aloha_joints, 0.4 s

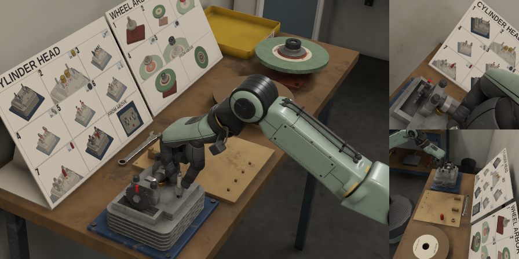R joints -19 5 111 -3 -77 4, 581 178 119, 4 0 -100, 97 25 4, 0, tips 20 44 149, 22 69 150, 8 54 76, -13 52 67. Torso joints 774. Camera -163 904 918, 59 -60 -55, -69 -72 5
[-0.328, 0.094, 1.935, -0.056, -1.347, 0.062, 0.00, 0.020, 0.044, 0.149, 0.022, 0.069, 0.150, 0.008, 0.054, 0.076, -0.013, 0.052, 0.067, 0.774]

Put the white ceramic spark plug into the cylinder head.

[-0.327, 0.087, 1.924, -0.055, -1.328, 0.062, 0.00, 0.021, 0.051, 0.146, 0.023, 0.061, 0.148, 0.008, 0.054, 0.076, -0.013, 0.052, 0.068, 0.774]
